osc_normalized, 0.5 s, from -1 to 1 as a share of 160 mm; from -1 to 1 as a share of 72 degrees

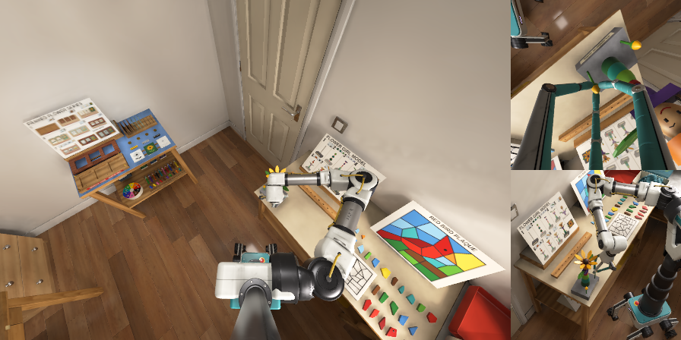R 432 -137 134, 30 -17 -94, 85 -39 35, 13, tips 0 -13 198, 11 6 198, -11 7 198. Base. Camera 52 -6 1152, 49 1 -87, 2 -100 0

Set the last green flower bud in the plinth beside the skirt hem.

[0.005, -0.013, -0.056, 0.000, 0.000, 0.000, 1.00, 0.000, 0.000, 0.000, 0.000, 0.000, 0.000, 0.000, 0.000, 0.000, 0.000, 0.000, 0.000]
